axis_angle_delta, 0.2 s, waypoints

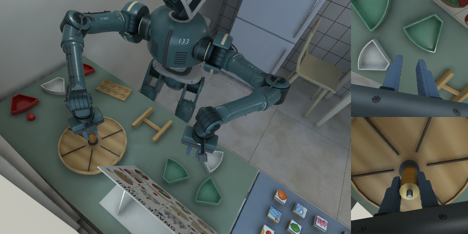R 571 -117 110, 0 0 -100, -86 50 0, 26. L 500 277 181, 1 -1 -100, 11 -99 1, 24. Base. Camera 896 265 870, -59 -12 -79, -38 91 14

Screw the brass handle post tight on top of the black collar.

right position: 0.0 0.1 0.0; rotation: 0.94 -0.33 0.04 0.5; gripper: 4.1
left position: 0.0 0.0 0.0
base: 0.0 0.0 0.0
